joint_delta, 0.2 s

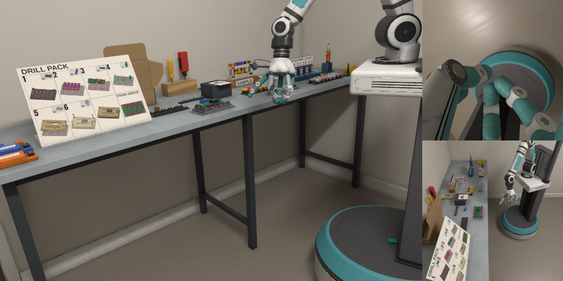R joints -28 13 130 26 34 116, 399 252 897, -3 26 -97, -32 -92 -24, 6, tips 0 -14 147, 112 -37 130, 7 7 147, -7 7 147, -35 -11 147. Torso joints 636. Base. Camera -60 1357 1183, 54 -77 -34, -83 -55 -8

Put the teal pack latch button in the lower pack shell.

R500496500499504502498t500499500i500501500m498500499r502500500l500500500 T475 B500500500
